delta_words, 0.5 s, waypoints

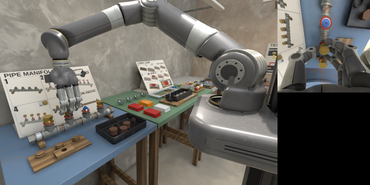R -311 231 582, 0 100 0, 74 0 -67, 28, tips 0 -25 176, 30 11 176, 0 26 179, -30 13 176. Base. Camera 1199, 0 27 96, 100 1 0

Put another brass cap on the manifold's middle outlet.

R right 1 down 1 cw 57 close 15t500510497i500500500m500483495r500500500 B500500500
